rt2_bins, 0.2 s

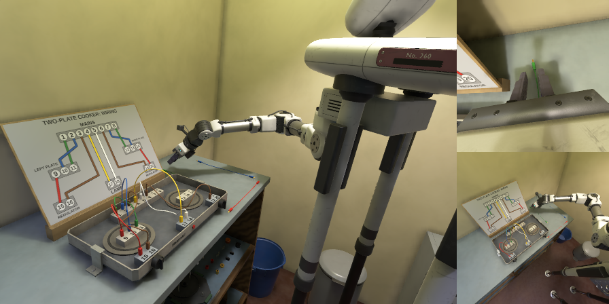R 807 299 66, 52 40 -76, 60 -80 -1, 23. Base. Camera -227 710 539, 77 -53 -35, -54 -84 9

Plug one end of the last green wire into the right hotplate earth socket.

0 133 130 116 131 120 128 201 128 128 128
